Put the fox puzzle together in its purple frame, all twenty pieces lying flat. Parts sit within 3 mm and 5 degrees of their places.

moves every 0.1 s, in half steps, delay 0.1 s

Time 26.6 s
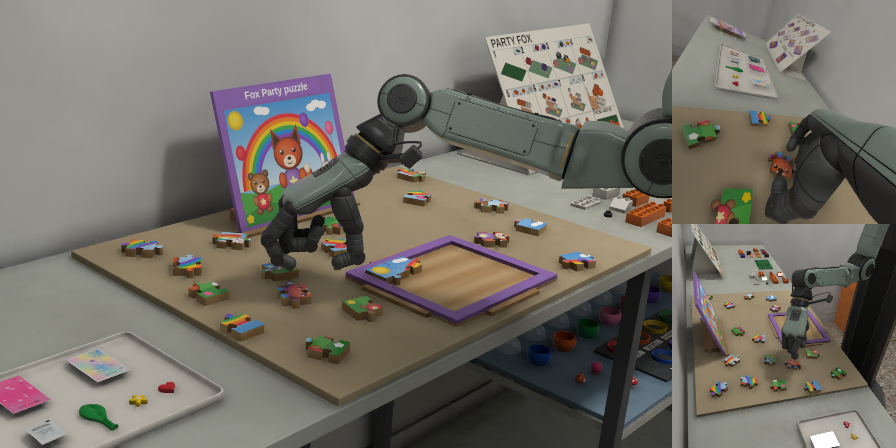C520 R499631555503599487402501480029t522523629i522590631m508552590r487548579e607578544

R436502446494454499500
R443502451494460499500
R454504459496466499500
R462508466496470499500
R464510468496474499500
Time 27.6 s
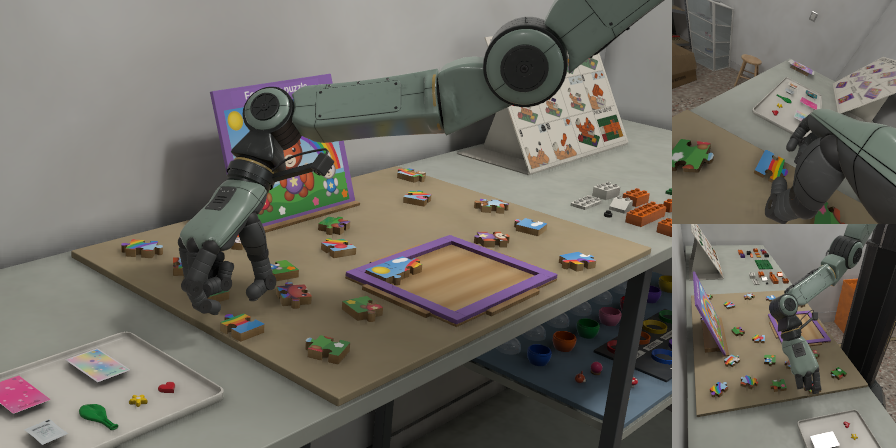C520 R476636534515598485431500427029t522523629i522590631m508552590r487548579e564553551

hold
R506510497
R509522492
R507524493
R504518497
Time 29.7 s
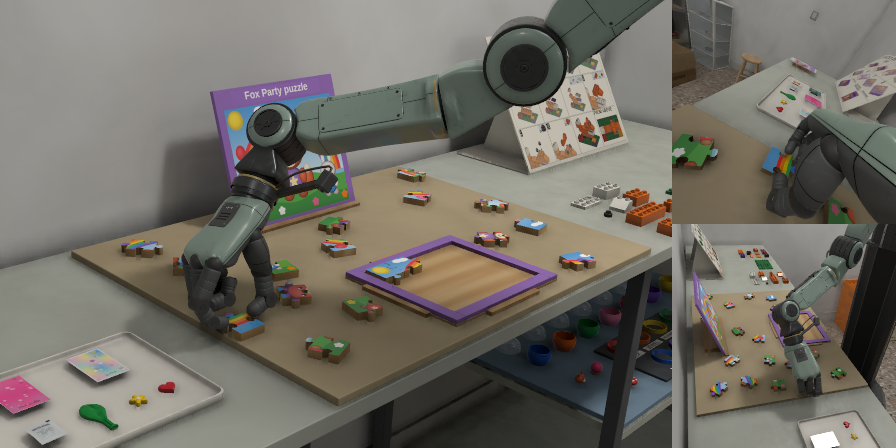C520 R477641533515598485431499428020t522528629i523583631m508552588r487549578e564554550

R507470507500510500500m500500496r500500497
R515474514500520500500t500506498i501492497m500500497r500501497
R521478517500524498500m500500497r500501497
R522480519500528498500
R527486524500536500500t500508497i501491496m500501498r500501498
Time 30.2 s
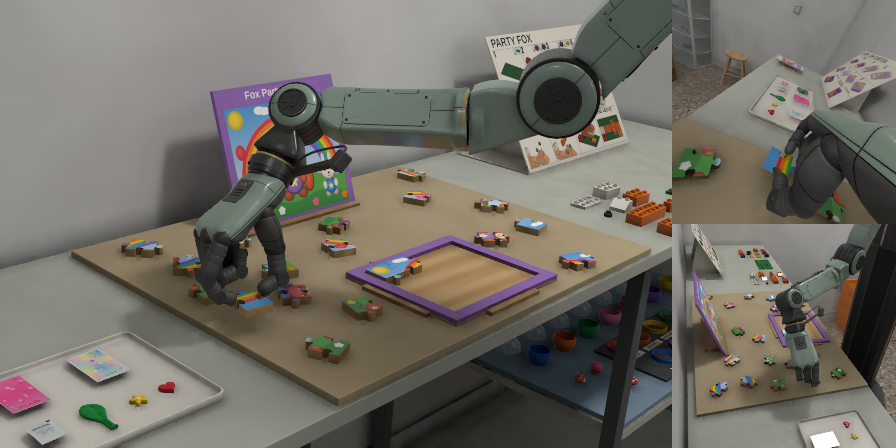C520 R480634535513598484422500437020t522528629i523582631m508552582r487549573e575563549

R534490531500544500500
R541492535498550500500t501509497i502489496m500501498r500501498
R545494539498556500500
R548498540500562498500t501510496m500500498r500500498
R550500540500564498500t500511496i502488496m500500498r500500498
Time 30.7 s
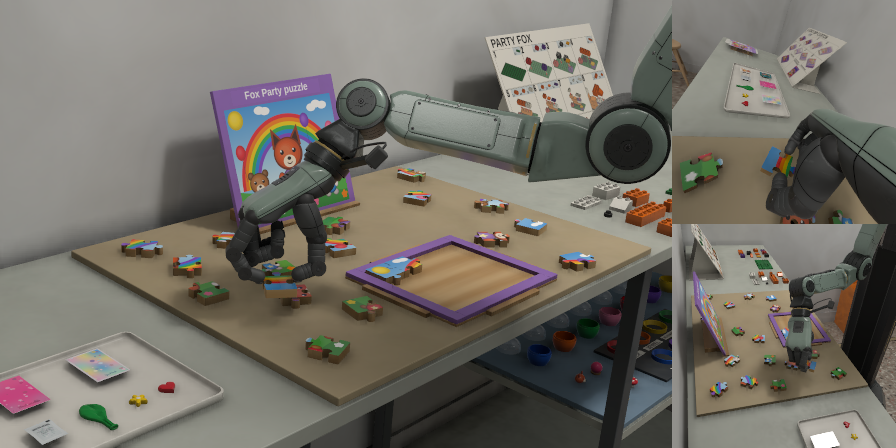C520 R491631545503598478402499482021t523528630i523582631m508554579r487551570e598575545

R548502540500564500500
R548502542500562500500t500512496i502487495m500500498r500501499
R548502540500562500500
R547502538502562500500
R545502539502560500500
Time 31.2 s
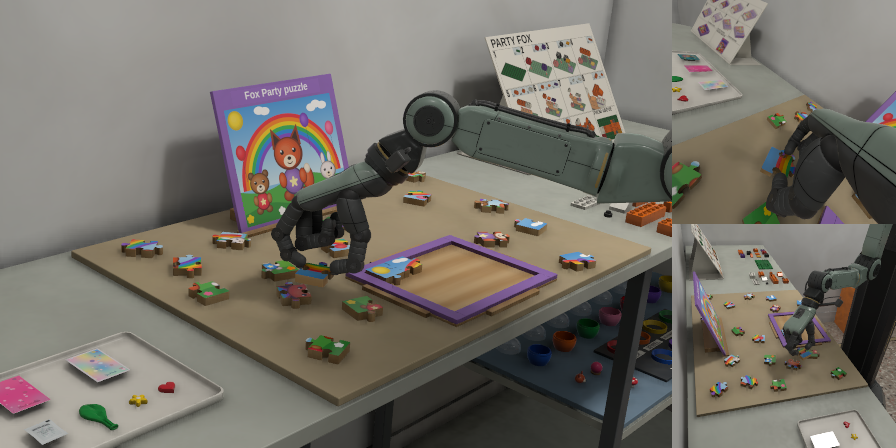C520 R504631556490597479409499542021t523528630i523582631m508554577r487552568e620581538

R545502537500560500500
R545502539500560500500
R545502539502560500500
R547502538502562498500
R547500538502564500500
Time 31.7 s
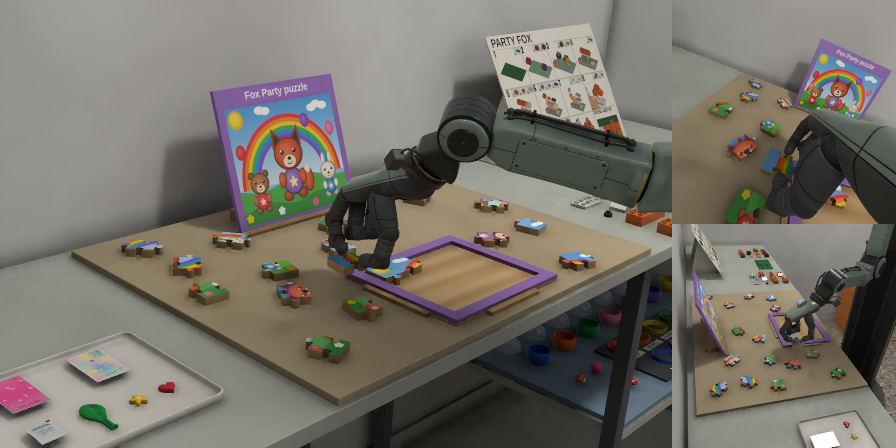C520 R516631567479597488447499585021t523528630i523582631m508554576r487552568e632582535

R545502539502564500500
R545504539500564498500
R546502541500564498500
R545502539502562498500
R545504537502562498500
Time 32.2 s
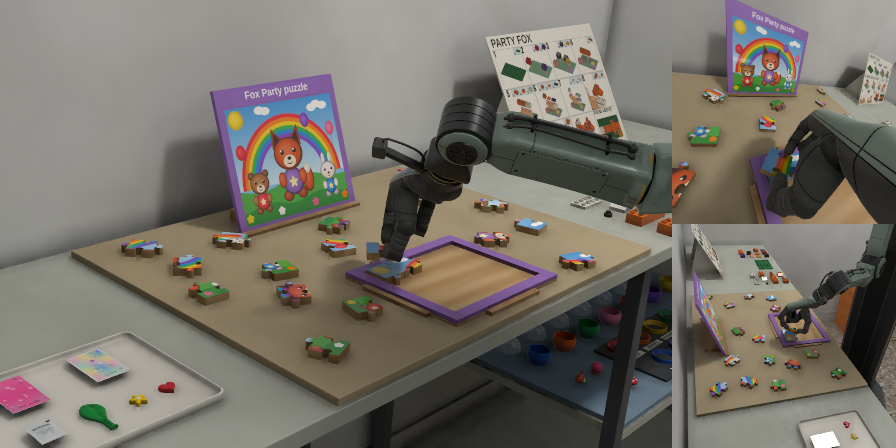C520 R529631578475597501505500600021t523528630i523582631m508554576r487552568e632582535

R543504539502564498500
R543506539502564498500
R541508537500560498500
R536514532500552498500
R525522524502538498500
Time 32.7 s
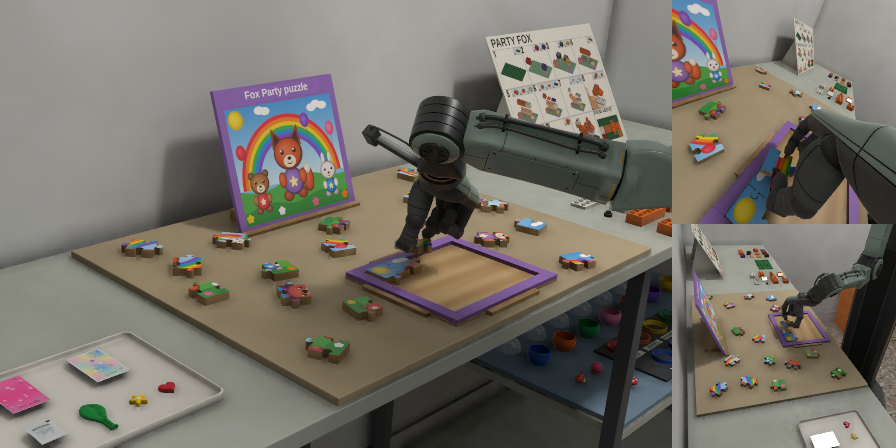C520 R540632588479597514555500584021t522528630i523582631m508554576r487552568e624581537

R515522514502522498500
R505510505500510498500
hold
hold
R500502500502500500500
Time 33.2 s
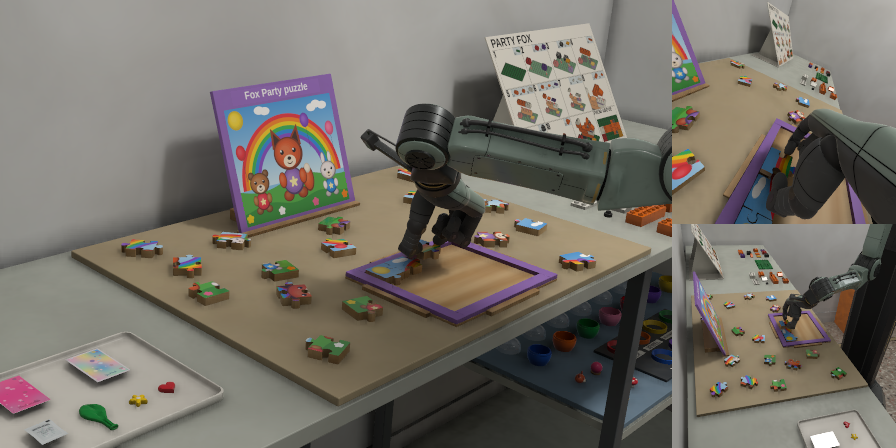C520 R544635592483597518570499571021t522528630i523582631m508554576r487552568e619581538

R502506500
R502508500502500500500
R500506500
R500506500
R500506502
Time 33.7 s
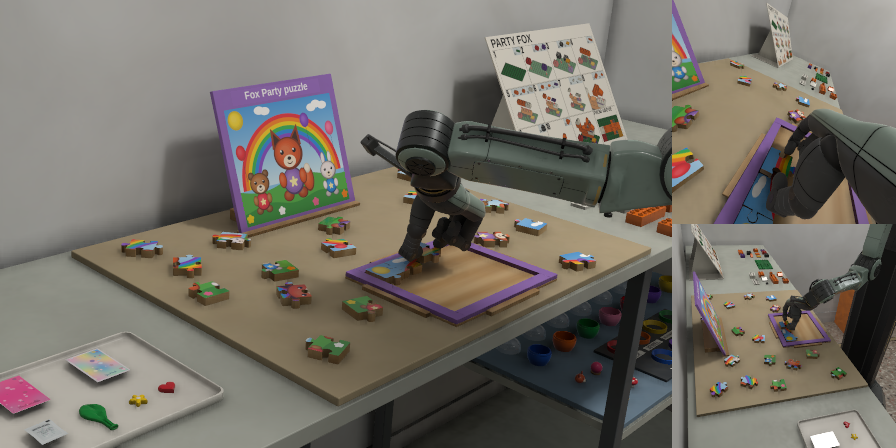C520 R544637592483597520571498571021t522528630i523582631m508554576r487552568e620581538

R500504502
R500502500
hold
hold
R500502500
R500504500500498500500
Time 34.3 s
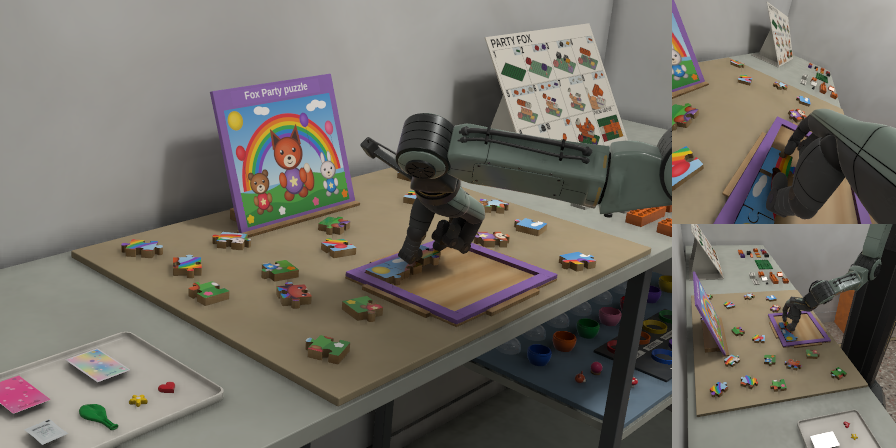C520 R544638592483597520570498571021t522528630i523582631m508554576r487552568e619581538

R500504500
R500504500
hold
hold
hold
Rt500506498i501494498
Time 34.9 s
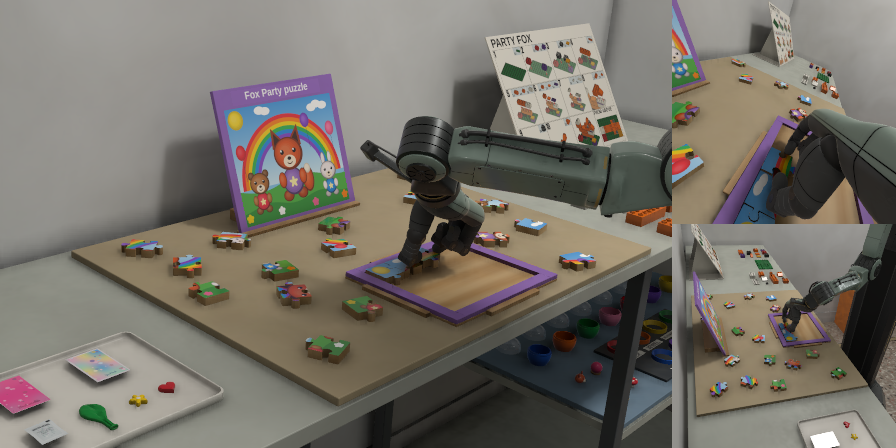C520 R544639592483597520570498572021t522528630i523582631m508554576r487552568e620581538

R500498500t499500500i500499500
R500496500t500499500i500501500
R500494502
R508484513500494500500t501498500i500502500
R517474527500488498500t500496499i499505499m500499505r500498505
